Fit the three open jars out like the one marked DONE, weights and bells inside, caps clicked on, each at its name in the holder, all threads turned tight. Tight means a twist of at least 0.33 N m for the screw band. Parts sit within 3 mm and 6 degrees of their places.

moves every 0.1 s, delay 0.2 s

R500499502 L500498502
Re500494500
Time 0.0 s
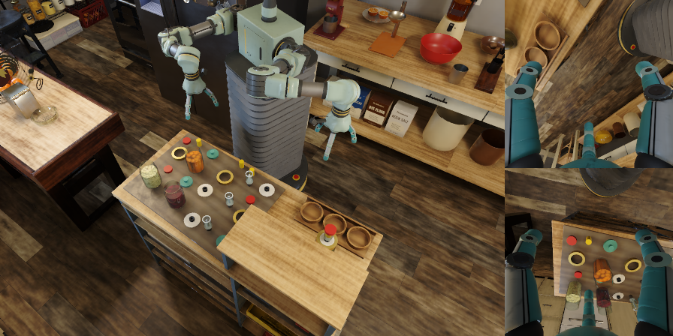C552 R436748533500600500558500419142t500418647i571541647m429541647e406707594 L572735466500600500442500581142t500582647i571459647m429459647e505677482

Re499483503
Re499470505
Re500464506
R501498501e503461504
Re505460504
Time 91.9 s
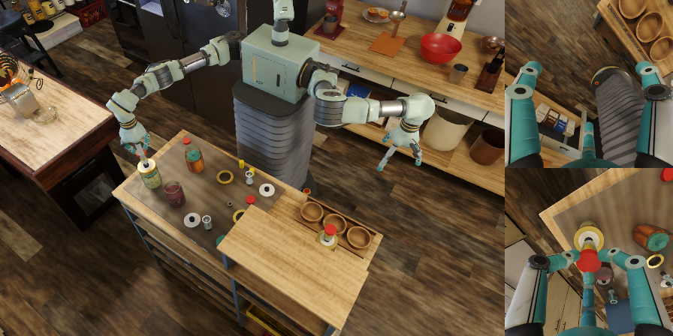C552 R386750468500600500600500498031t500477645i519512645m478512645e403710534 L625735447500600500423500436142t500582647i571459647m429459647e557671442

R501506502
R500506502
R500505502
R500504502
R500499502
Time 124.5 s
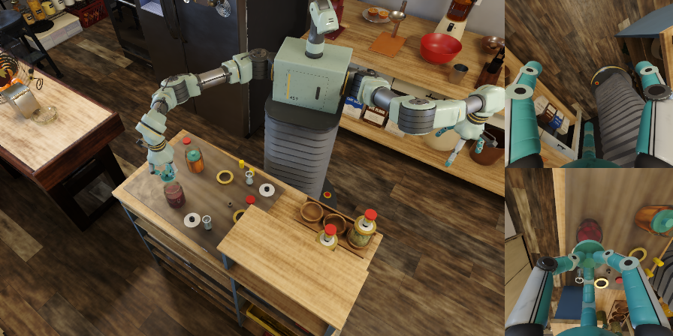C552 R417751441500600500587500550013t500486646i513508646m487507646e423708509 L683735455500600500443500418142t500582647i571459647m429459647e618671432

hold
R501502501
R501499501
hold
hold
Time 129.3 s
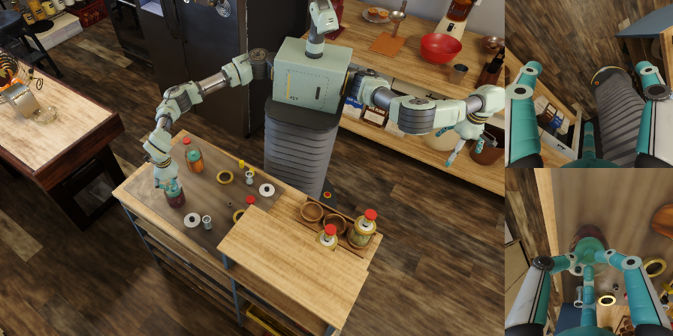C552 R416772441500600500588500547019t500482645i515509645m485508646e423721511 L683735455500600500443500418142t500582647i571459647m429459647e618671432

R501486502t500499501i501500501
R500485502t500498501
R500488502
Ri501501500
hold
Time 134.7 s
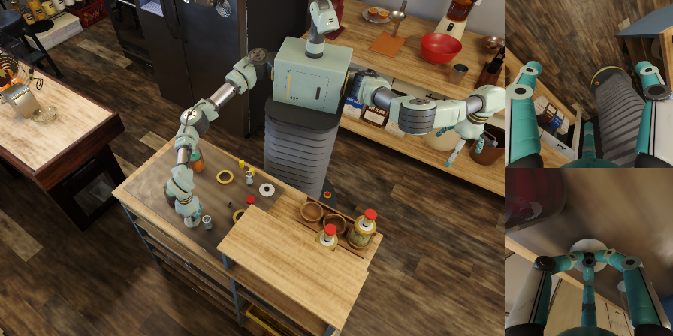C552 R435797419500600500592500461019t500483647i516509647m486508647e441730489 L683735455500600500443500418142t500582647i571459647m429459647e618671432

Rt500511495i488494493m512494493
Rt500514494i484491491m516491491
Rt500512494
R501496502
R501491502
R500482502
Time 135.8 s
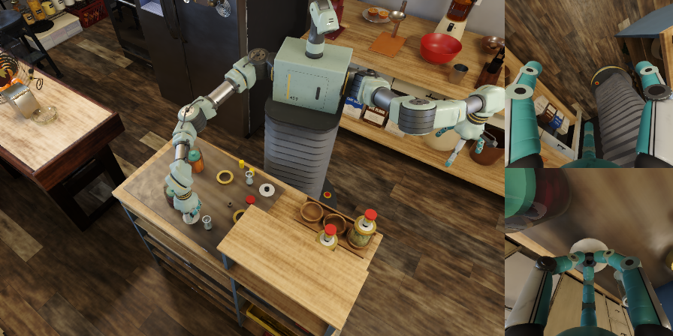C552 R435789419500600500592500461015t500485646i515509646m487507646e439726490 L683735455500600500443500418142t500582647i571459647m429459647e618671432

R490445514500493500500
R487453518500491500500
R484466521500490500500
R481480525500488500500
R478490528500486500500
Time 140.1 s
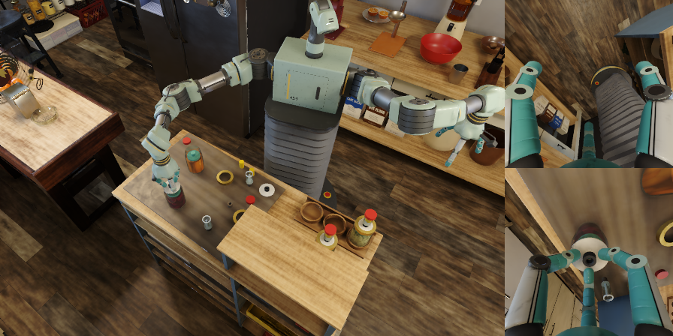C552 R416768441500600500600500501032t500476646i522512646m480512646e423717511 L683735455500600500443500418142t500582647i571459647m429459647e618671432

R509481505500498500500m500501500
R519483510500496500500
R530487514500494500500
R542491520500491500500
R551494524500489500500
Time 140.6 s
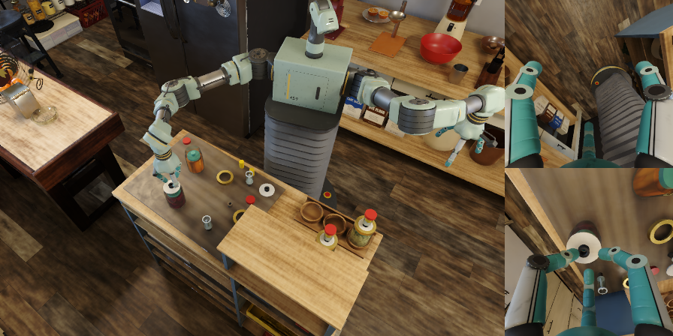C552 R420762442500600500600500504034t500475646i522512646m478513646e422714512 L683735455500600500443500418142t500582647i571459647m429459647e618671432

R557496528500487499500
R560497529500487499500
R562498530500486499500
R563498530501486499500
R563500530501486499500
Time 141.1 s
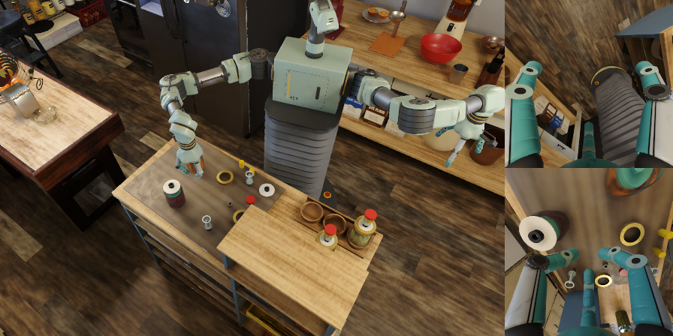C552 R442760453500600499598501520034t500475646i522512646m479513646e419712518 L683735456500600500443500418142t500582647i571459647m429459647e618671432

R563502529501487499500
R563506529500487500500
R562510529500487500500
R561516529500487499500
R558522528501487499500
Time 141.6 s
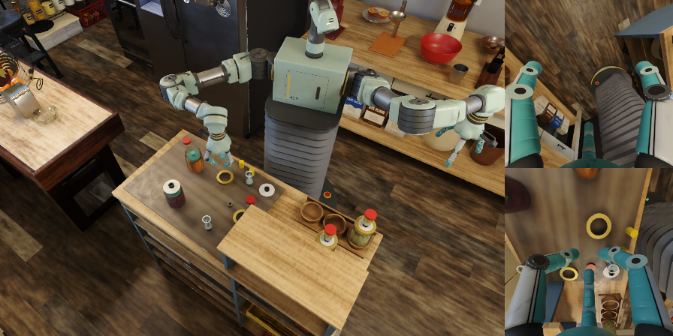C552 R468761465499600500592501539034t500475646i522512646m479513646e420711516 L683735455500600500443500418142t500582647i571459647m429459647e618671432

R553528526501488499500e519525469
R546533523501490499500
R535535517500492499500
R525534513
R514528508500497500500
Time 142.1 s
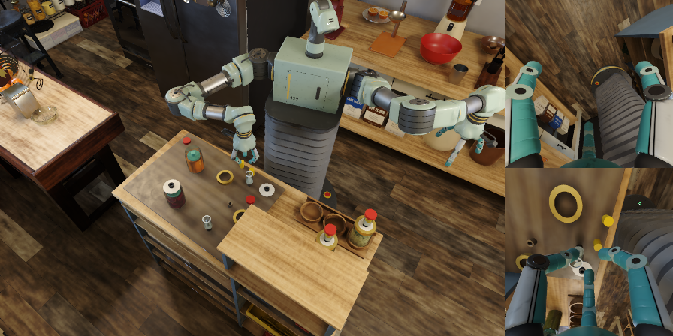C552 R490772475500600500584500554034t500475646i522512646m479513646e426717505 L683735455500600500443500418142t500582647i571459647m429459647e618671432

R508522505500498500500
R503513503
R501506502
hold
hold
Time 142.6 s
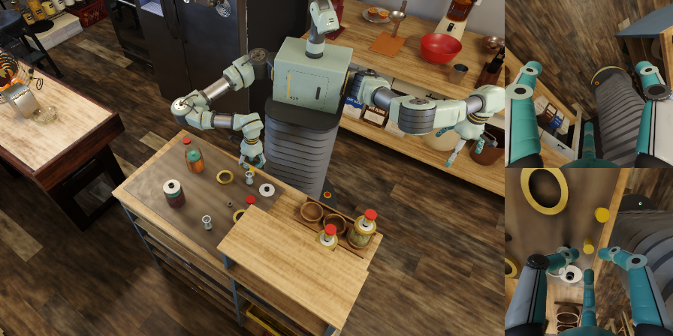C552 R496783478500600500582500557034t500475646i522512646m479513646e430728501 L683735455500600500443500418142t500582647i571459647m429459647e618671432

R499505501
R499512501
R499520501
R500524501
R500522501
R500518501
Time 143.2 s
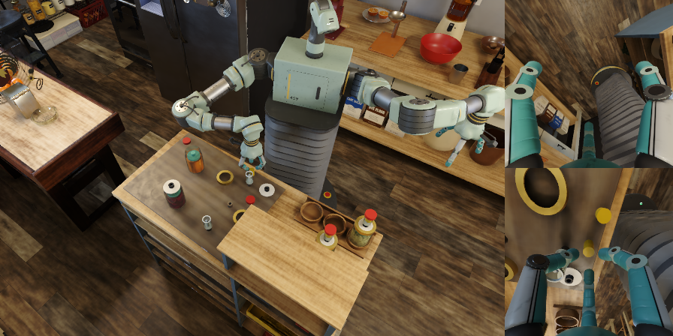C552 R495786478500600501582500557034t500475646i522512646m479513646e430731502 L683735455500600500443500418142t500582647i571459647m429459647e618671432

hold
hold
R500500501
hold
hold
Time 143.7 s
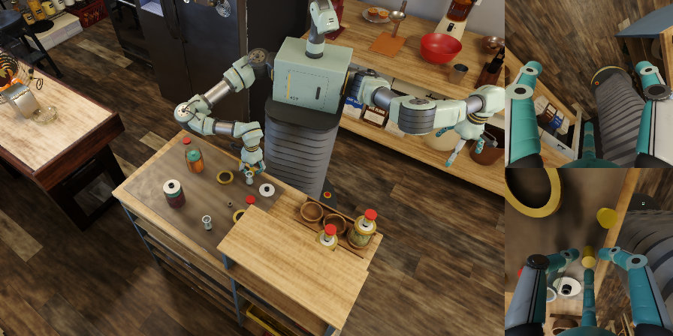C552 R496793478500600500582500557034t500475646i522512646m479513646e431737504 L683735455500600500443500418142t500582647i571459647m429459647e618671432

Rt500504500i496498500m503498500
hold
Rt500504500
Rt500504500i496498500m503498500
Rt500504500i496498500m503498500
Rt500504500i496498500m503498500
Rt500504500i496498500m503498500
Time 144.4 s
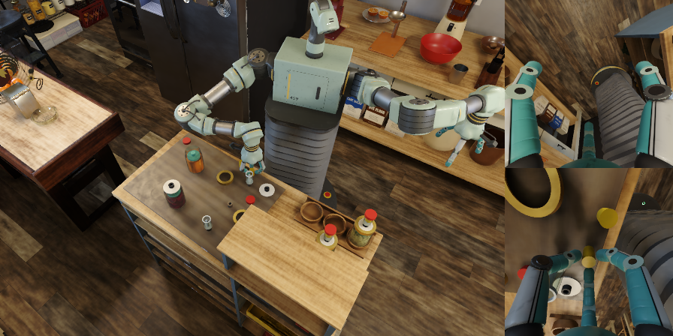C552 R496793478500600500582500557025t500479646i518510646m482511646e431737504 L683735455500600500443500418142t500582647i571459647m429459647e618671432

Rt500504500i496498500m503498500
Rt500499500i499500500m501500500
Rt500503498i494497497m505497497
Rt500508496i490494494m510494494
Rt500511495i487492492m513492493
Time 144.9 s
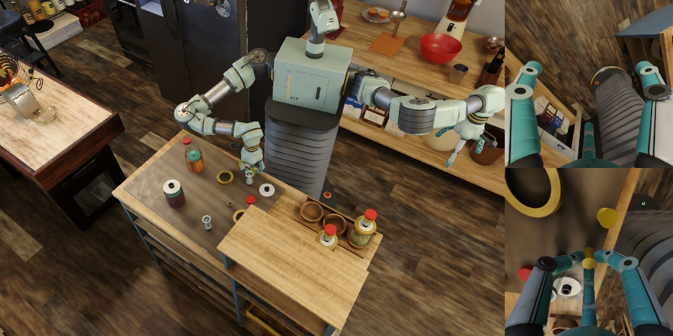C552 R496793478500600500582500557018t500483647i514508647m484509647e431737504 L683735455500600500443500418142t500582647i571459647m429459647e618671432

R499496501m512493494
R499490501t500509496
R499480501i488494494e498488496
R499470500
R498460498500501500500
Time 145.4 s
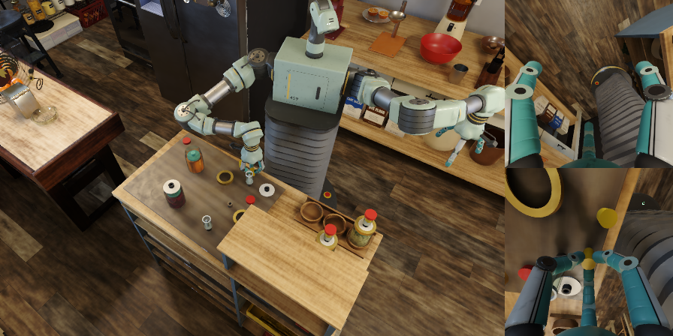C552 R495793478500600500582500557015t500485646i513507645m485508645e431736504 L683735455500600500443500418142t500582647i571459647m429459647e618671432

R495451494
R492448490500502500500
R489450485500503500500
R486461479500504500500
R482475473500506500500e496485502
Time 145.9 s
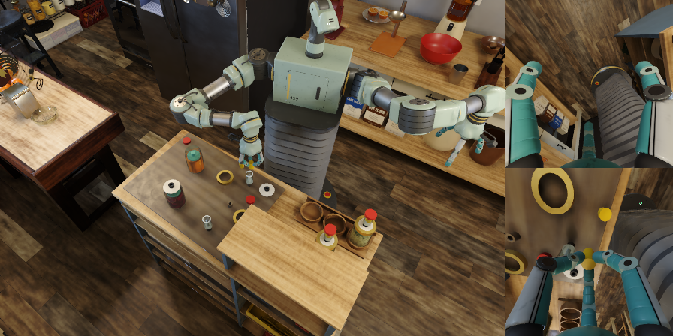C552 R494776476500600500582500557015t500485646i513507646m485508646e429722501 L683735455500600500443500418142t500582647i571459647m429459647e618671432

R477488465500507500500
R471496457500508500500
R467498450500509500500
R464499446500510500500
R463499444499510500500
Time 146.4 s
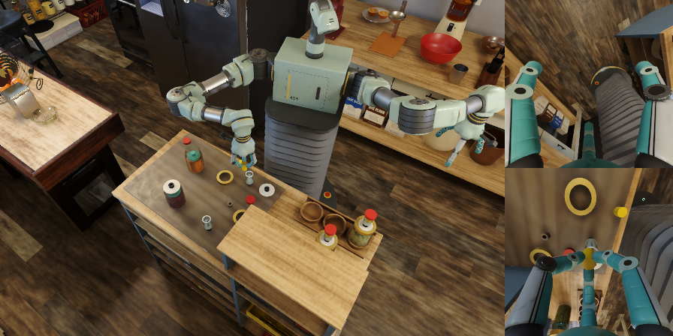C552 R486766463500600500587500550015t500485646i513507646m485508646e428714501 L683735455500600500443500418142t500582647i571459647m429459647e618671432

R462499443499510500500e513508483
R461500443499510500500
R461501443499511501500
R462502444499511501500
R464503445499510501500
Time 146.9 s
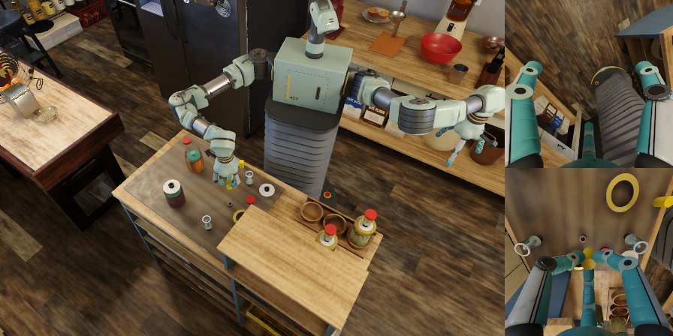C552 R472766439501600501593499537015t500485646i513507646m485508646e432716496 L683735455500600500443500418142t500582647i571459647m429459647e618671432

R468504450499509501500
R472505457499508501500
R478505467499506501500
R484506477499504501500
R490505487498503501500
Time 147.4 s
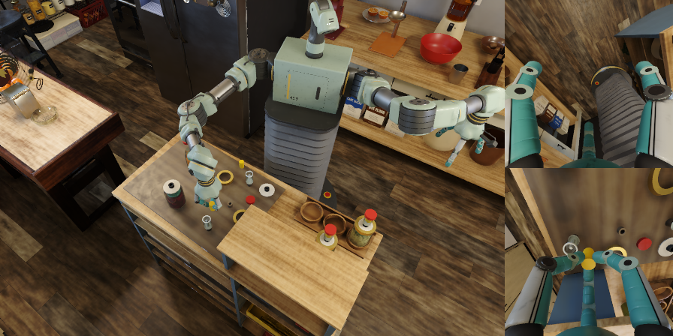C552 R457768417501600501597499523015t500485646i513507646m485508646e442717485 L683735455500600500443500418142t500582647i571459647m429459647e618671432

R495503494
hold
R500499501
hold
hold
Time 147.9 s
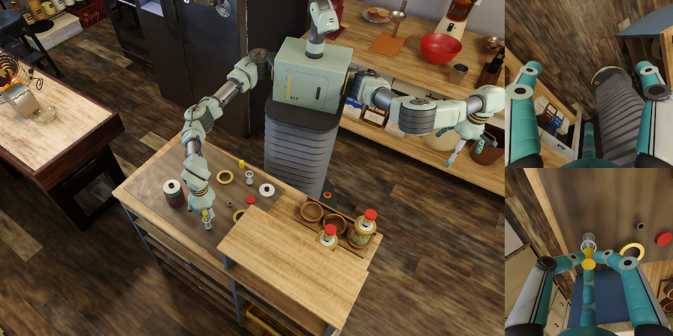C552 R453770410500600500598500519015t500485646i513507646m485508646e448718480 L683735455500600500443500418142t500582647i571459647m429459647e618671432

hold
hold
hold
R499499503
hold
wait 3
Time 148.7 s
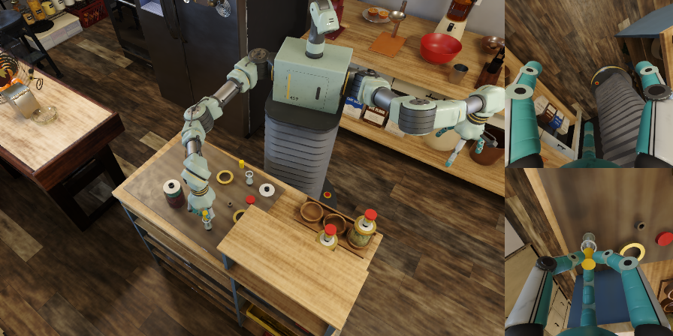C552 R453770410500600500598500519015t500485646i513507646m485508646e447718481 L683735455500600500443500418142t500582647i571459647m429459647e618671432

R499501502
R499503503
R499505503
R499505504
R499505503
R499505503
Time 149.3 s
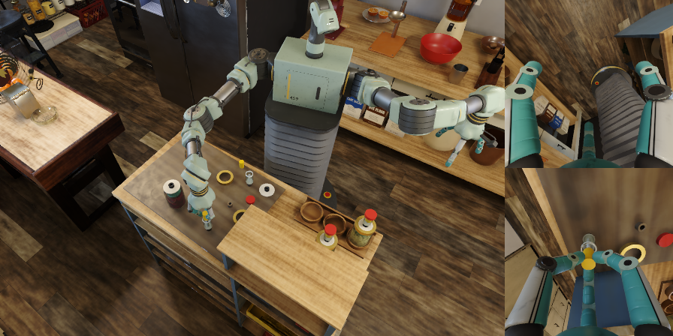C552 R452772410500600500598500519015t500485646i513507646m485508646e447719481 L683735455500600500443500418142t500582647i571459647m429459647e618671432

R500505502
R500505502
R500505502
R500506502
R499506502
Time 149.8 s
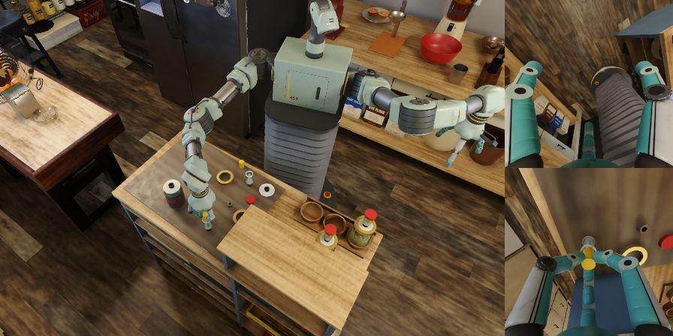C552 R452775411500600500598500519015t500485646i513507646m485508646e447721481 L683735455500600500443500418142t500582647i571459647m429459647e618671432

R500506502
R500505502i489494495
R500505502
R500505501
R500505501
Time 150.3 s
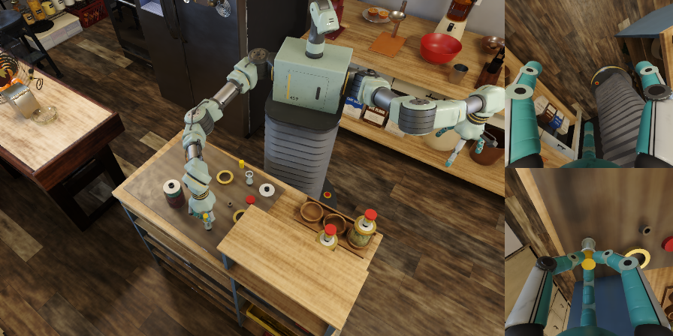C552 R452778411500600500598500519015t500485646i513507646m485508646e447722481 L683735455500600500443500418142t500582647i571459647m429459647e618671432

hold
R500501502
hold
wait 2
R499499502t500507497i492495496m509495496
R499498502t500502499i497498499m503498499
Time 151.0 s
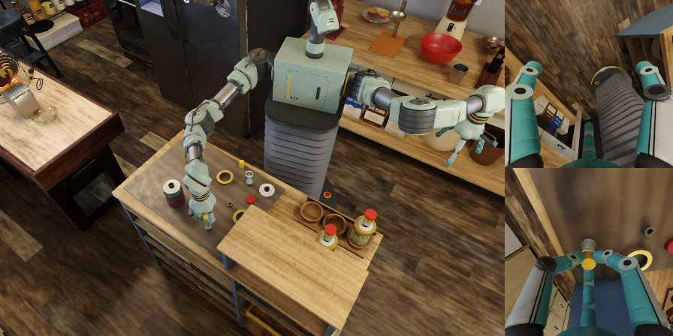C552 R452779411500600500598500519015t500485646i513507646m485508646e447724481 L683735455500600500443500418142t500582647i571459647m429459647e618671432

Rt500499500i501500500m499500500
Rt500498500i502501500m498501500
R500498502t500497500i503502500m497502500
R500497502t500496500i504502500m497502500
R500492502t500495500i505503500m497502500
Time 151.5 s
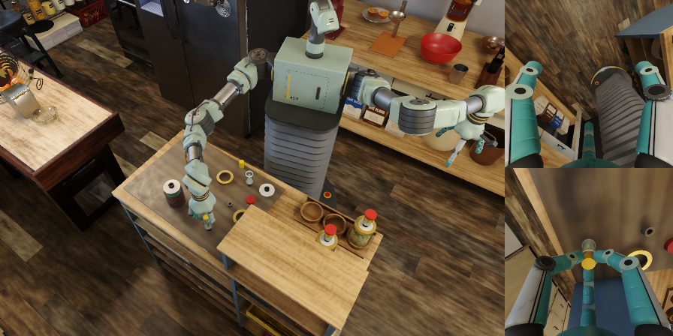C552 R452779411500600500598500519019t500482646i515508646m483509646e447723481 L683735455500600500443500418142t500582647i571459647m429459647e618671432

R501485502
R504476503500498500500
R509469504500496500500
R520466508500490500500i501501500
R532468511500485500500
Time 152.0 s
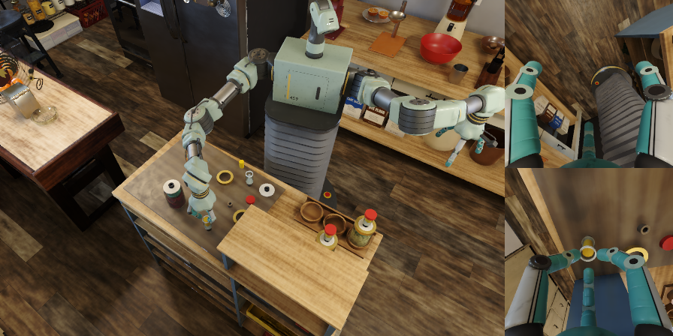C552 R453774411500600500598500520029t500477646i520511646m480511646e447721481 L683735455500600500443500418142t500582647i571459647m429459647e618671432

R542475515500480499500
R548484516501478499500
R549491516501477499500
R547496515501478500500
R541499514500481500500
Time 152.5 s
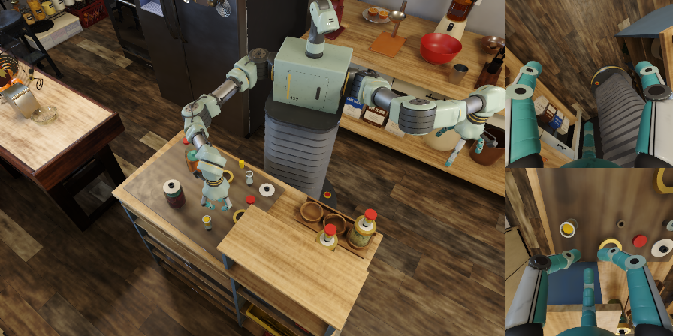C552 R468764415500600500591500542030t500477646i521512646m480511646e445716482 L683735455500600500443500418142t500582647i571459647m429459647e618671432

R534502512500484500500
R526512510500488499500
R520523508500490499500
R513536506
R507545504500497500500
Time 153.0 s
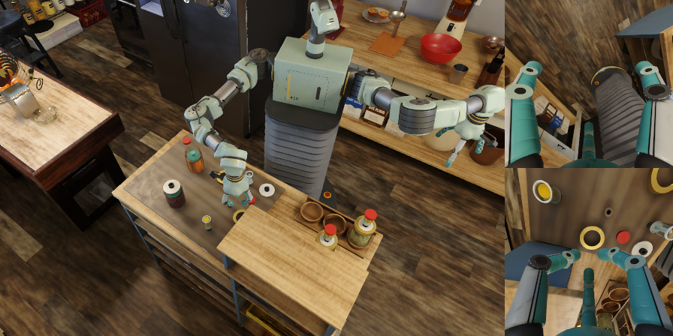C552 R483766420500600500577500563030t500477646i521512646m480511646e447717480 L683735455500600500443500418142t500582647i571459647m429459647e618671432

R502546502500499500500e509539503
R500542502
R499533501
R500524502
R500513502
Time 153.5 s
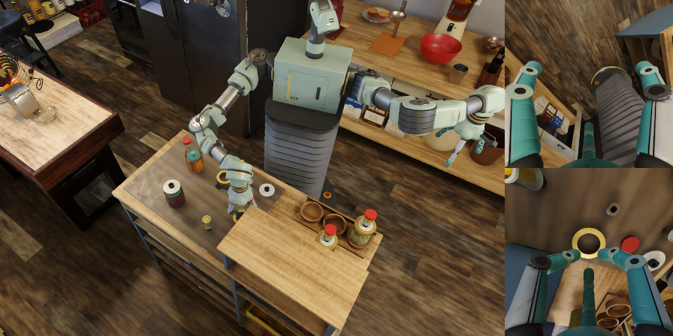C552 R486784421500600500575500567030t500477646i521512646m480511646e450731481 L683735455500600500443500418142t500582647i571459647m429459647e618671432

R500505502
hold
hold
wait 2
R499505501t500495500i504502500m495503500
R499512501t500486500i511507500m488507500
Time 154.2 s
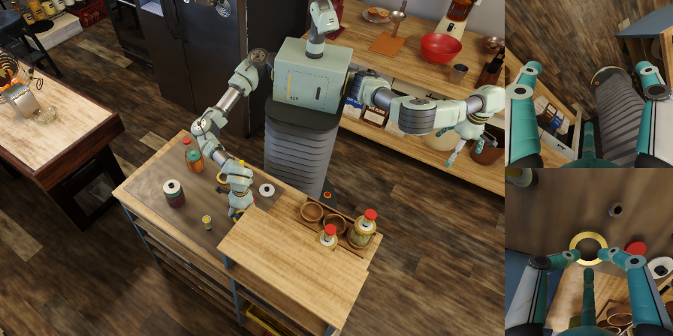C552 R486789421500600500575500567030t500477646i521512646m480511646e451736482 L683735455500600500443500418142t500582647i571459647m429459647e618671432

R499520501t500479500i518510500m482511500
R500523501t500475500i522513500m478513500
R500522502i516509500
R500517502
R499510502t500497500
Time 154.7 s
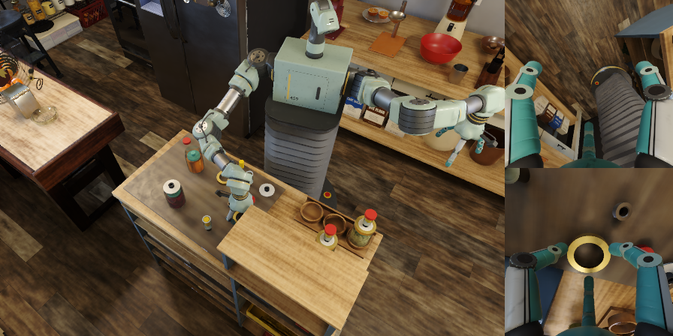C552 R486795421500600500575500567077t500452646i540523647m460523647e452739483 L683735455500600500443500418142t500582647i571459647m429459647e618671432

hold
hold
hold
Rt500505500i496498500m504498500
Rm505497500
Rt500505500i496498500
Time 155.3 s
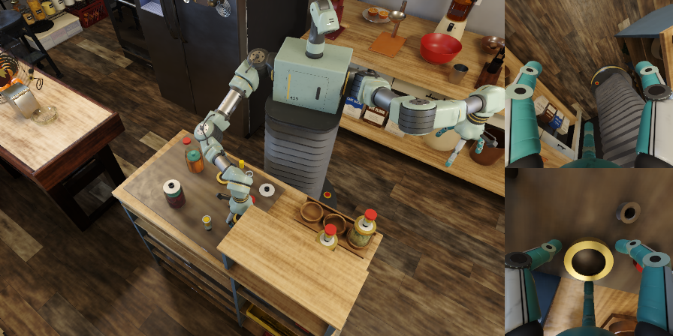C552 R486799421500600500575500567089t500447646i545526647m454526646e453742484 L683735455500600500443500418142t500582647i571459647m429459647e618671432

Rt500505500i496497500m504497500
Rt500505500i496497500m504497500
Rt500505500i496497500m504498500
Rt500505500i495498500m504498500
Rt500501500i495498500m504498500
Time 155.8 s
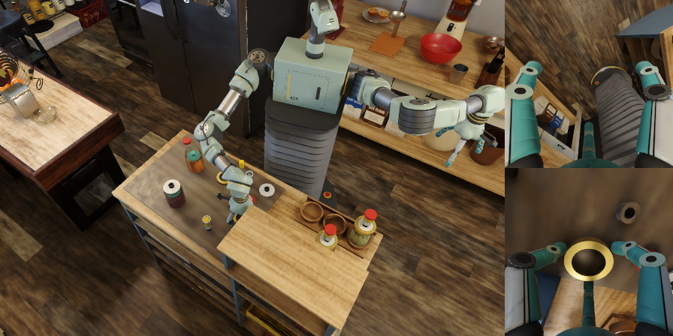C552 R486799421500600500575500567074t500455646i539522647m461522646e453742484 L683735455500600500443500418142t500582647i571459647m429459647e618671432

Rt500506499i492496498m508496499
Rt500517496i478487493m522487494
Rt500528491i466480485m534480486
Rt500530489i464479483m537479483
R500498501t500530490
R500493502
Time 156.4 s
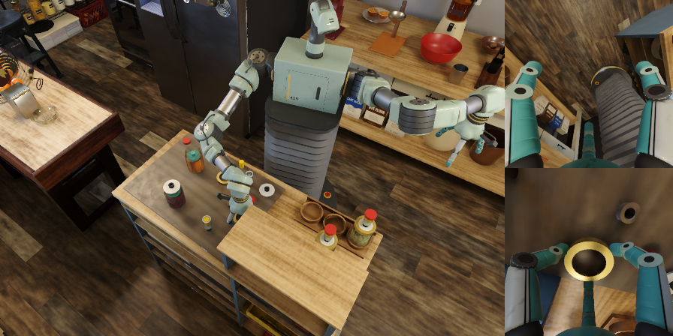C552 R486799421500600500575500567067t500458646i536521646m463520646e453742484 L683735455500600500443500418142t500582647i571459647m429459647e618671432

R500486502i464478484
R499476502
R498467501
R497456502
R496447502500501500500
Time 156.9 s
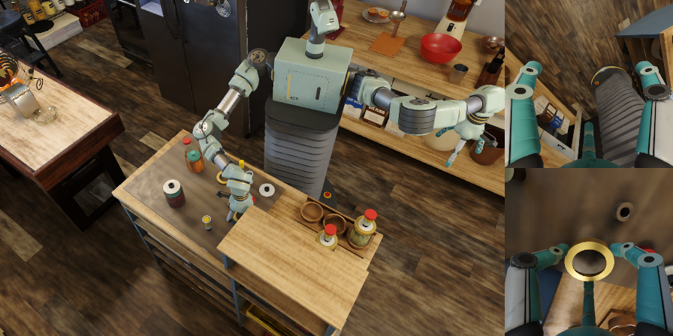C552 R486795421500600500575500567067t500459646i536521646m464521646e452740483 L683735455500600500443500418142t500582647i571459647m429459647e618671432

R493441503500502500500
R490439504
R486444506500503500500
R484451507501504500500
R479465508501506500500e489479507
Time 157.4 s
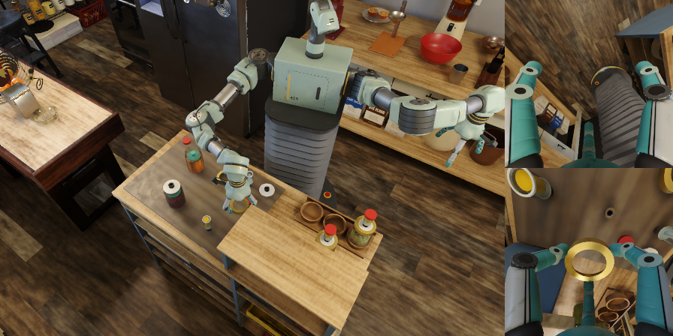C552 R483773422500600500576500565067t500459646i536521646m464521646e448726482 L683735455500600500443500418142t500582647i571459647m429459647e618671432

R474478509501506500500e488489510
R465489512500508499500e483496515
R457495514500510500500i465477484
R448498517500513500500
R441499519500515500500
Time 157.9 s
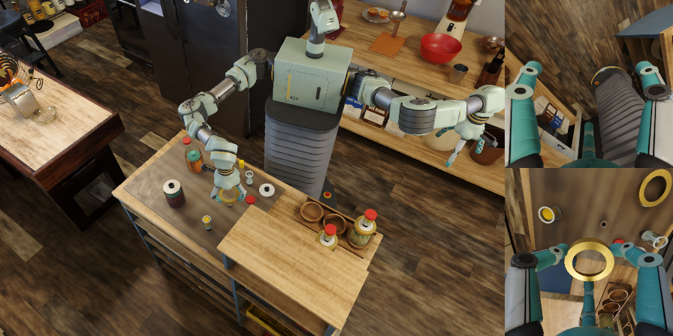C552 R473761425500600500581500558067t500459646i536521646m464521646e442716485 L683735455500600500443500418142t500582647i571459647m429459647e618671432

R437499521500516500500
R435499521500516500500
R435499521500516500500
R436499521500516500500
R438499521500515500500
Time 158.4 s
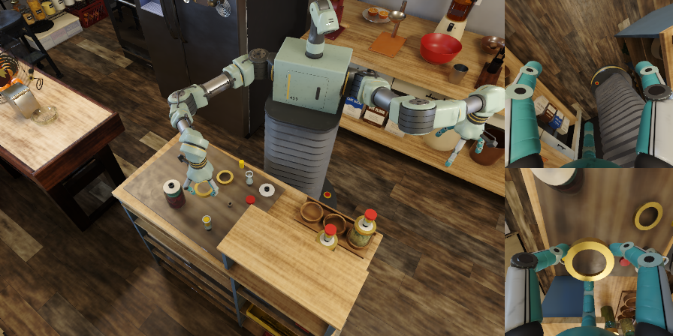C552 R448761432500600500592500539067t500459646i537521646m464521646e430715498 L683735455500600500443500418142t500582647i571459647m429459647e618671432

R442499520500515501500
R449499518500513501500
R457499515500511501500
R469502511500508500500
R479506507500505500500
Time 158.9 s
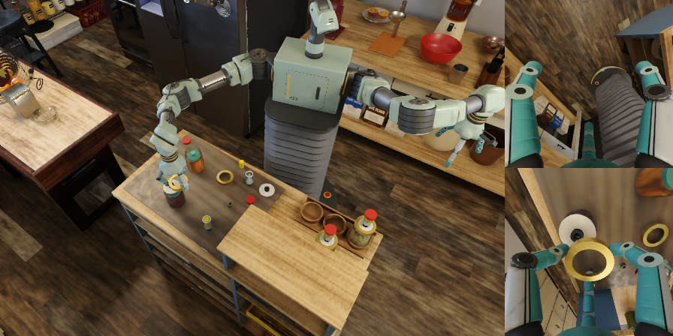C552 R423761439500600500598500519067t500459646i537521646m464521646e424714508 L683735456500600500443500418142t500582647i571459647m429459647e618671432

R490511504
R496513502
R499510502
hold
R501500501
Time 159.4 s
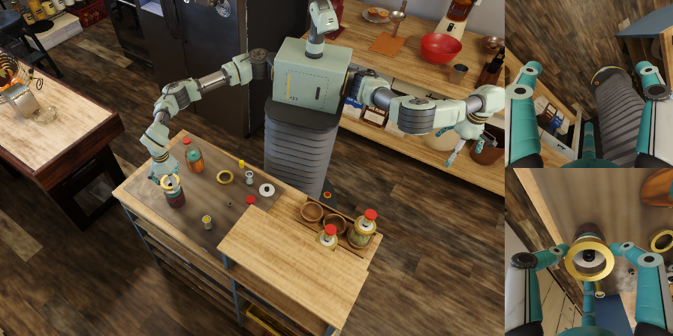C552 R416765442500600501599500513067t500459646i537521646m464521646e422716511 L683735455500600500443500418142t500582647i571459647m429459647e618671432

hold
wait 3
R501498500
hold
hold
hold
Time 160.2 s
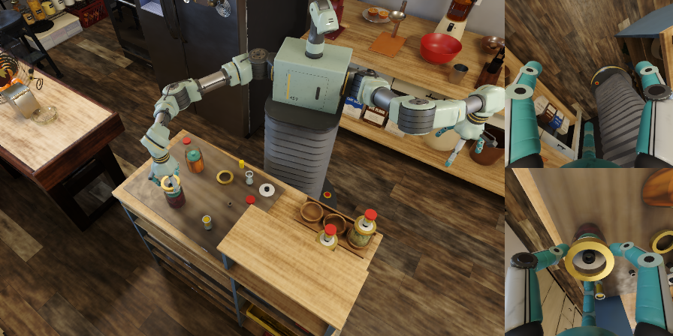C552 R416766441500600500599500513067t500459646i537521646m464521646e422717511 L683735455500600500443500418142t500582647i571459647m429459647e618671432

R501499501
R500501501
R500503501
R500505502
R500506502
R500506502
R500506501
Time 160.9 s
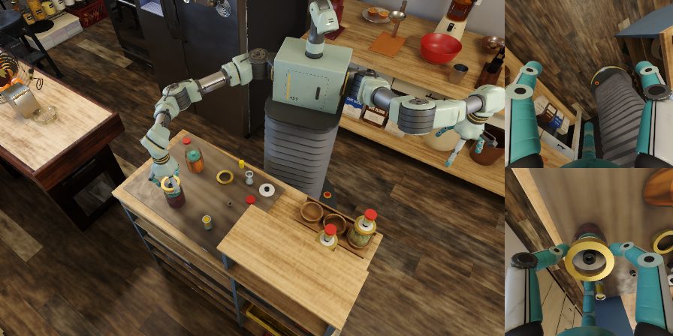C552 R416767441500600500599500513067t500459646i537521646m464521646e423717511 L683735455500600500443500418142t500582647i571459647m429459647e618671432

R500505501
R501505501
R501505501
R501505501
R500503501
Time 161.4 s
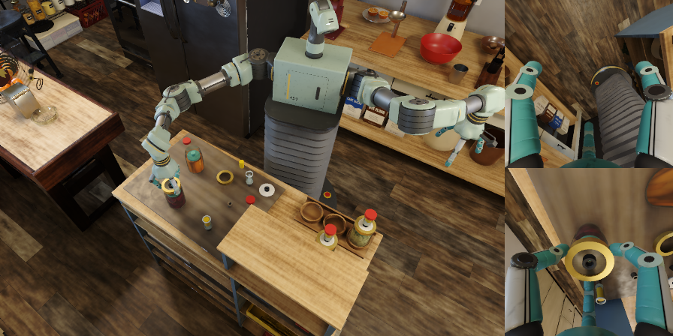C552 R416770441500600500599500513067t500459646i537521646m464521646e423719511 L683735455500600500443500418142t500582647i571459647m429459647e618671432

hold
R500499501
hold
hold
hold
